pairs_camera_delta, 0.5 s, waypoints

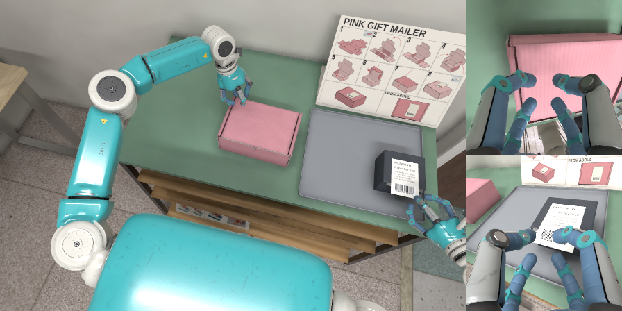R 493 126 783, -20 -64 74, 63 50 60, 30, tips 0 -22 123, 22 0 123, 0 21 123, -22 0 123. L 18 -180 932, 27 49 83, 86 -51 3, 31, tips 0 22 124, 22 0 124, 0 -22 123, -21 0 123. Base. Camera 1723, -2 -44 -90

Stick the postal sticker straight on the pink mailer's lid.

R: position x=+3 y=-15 z=+61 grip=+8 thumb thumb_x=+0 thumb_y=-4 thumb_z=+0 index index_x=+4 index_y=+0 index_z=+0 middle middle_x=+0 middle_y=+4 middle_z=+0 ring ring_x=-4 ring_y=+0 ring_z=+0 | L: position x=+0 y=+0 z=+0 thumb thumb_x=+0 thumb_y=+1 thumb_z=+0 index index_x=+1 index_y=+0 index_z=+0 middle middle_x=+0 middle_y=+0 middle_z=+0 ring ring_x=+0 ring_y=+0 ring_z=+0 | base forward=+0 left=+0 turn_left=+0.0
